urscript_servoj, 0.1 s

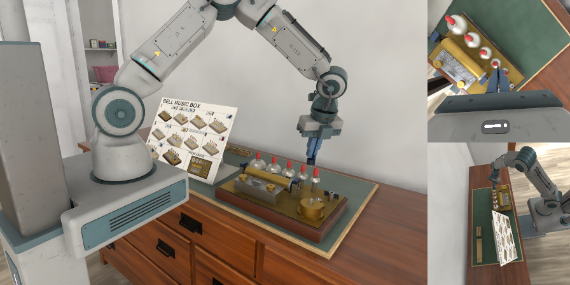R joints 24 41 -27 97 43 54 59, 496 -323 183, 20 20 -96, 74 -67 1, 4. Torso joints 612. Base. Camera -273 -589 462, 72 62 -31, 65 -76 0
servoj([0.4222, 0.7104, -0.4663, 1.6925, 0.7462, 0.9493, 1.0229])
rq_move(247)
set_torso([0.612])
set_base([0.000, 0.000, 0.0000])

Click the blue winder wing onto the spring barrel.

servoj([0.4834, 0.7120, -0.4482, 1.6887, 0.6849, 0.9941, 0.8555])
rq_move(254)
set_base([0.000, 0.000, 0.0004])
